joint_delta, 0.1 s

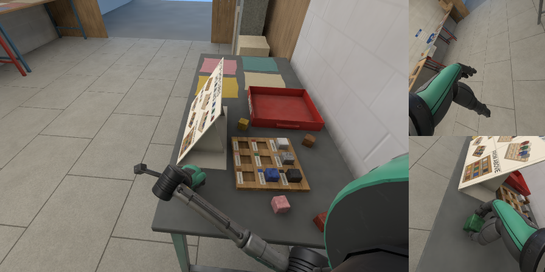R joints 5 7 -31 106 -29 -97 74, 416 -138 25, -1 -1 -100, 67 -74 0, 34, tips 15 20 124, 24 70 125, 7 70 125, -10 40 63, -21 40 56. L joints 17 58 22 112 62 -98 7, 431 444 352, 0 0 -100, -100 0 0, 96, tips 15 12 123, 21 -106 124, 4 -106 125, -13 -107 122, -28 -104 102. Torso joints 351. Base. Head -25 42. Camera 90 -35 593, 65 -31 -69, -42 -91 1

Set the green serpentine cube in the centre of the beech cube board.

R500500500501500500500485t503529491i498486496m499485495r500500497l500500498 L500500501500500500500500 B500500500
